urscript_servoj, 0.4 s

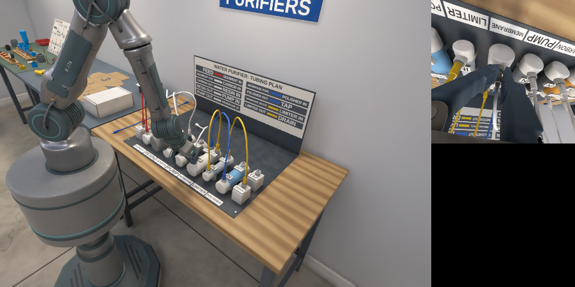R joints 36 27 139 94 27 -143, 431 -152 84, 47 22 -86, -29 95 9, 10. Torso joints 186. Base. Camera 56 -875 727, 46 68 -57, 84 -54 4
servoj([0.6278, 0.4720, 2.4247, 1.6489, 0.4730, -2.4948])
rq_move(226)
set_torso([0.186])
set_base([0.000, 0.000, 0.0000])

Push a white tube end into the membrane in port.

servoj([0.6303, 0.4651, 2.4266, 1.6435, 0.4810, -2.4895])
rq_move(169)
set_base([0.000, 0.000, 0.0001])
